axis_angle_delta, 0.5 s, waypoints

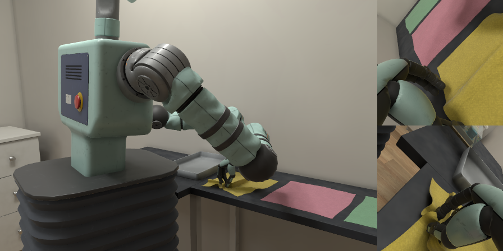R 405 -45 13, 0 0 -100, -23 97 0, 0, tips 16 39 102, 18 50 104, 4 34 103. L 563 -7 33, 0 -1 -100, -30 95 -1, 49, tips 13 -9 104, 18 -70 106, 4 -71 105. Base. Camera -338 -905 429, 56 81 -18, 82 -57 -2

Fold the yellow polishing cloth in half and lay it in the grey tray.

right position: 0.0 0.0 0.0; thumb: 0.1 2.2 -1.3; index: -0.1 -1.6 -0.7; middle: 0.0 -0.6 -0.4
left position: -0.6 -0.3 0.5; gripper: 5.0; thumb: 0.0 0.0 0.0; index: 0.1 0.0 0.0; middle: 0.0 0.0 0.0
base: 0.0 0.0 0.0
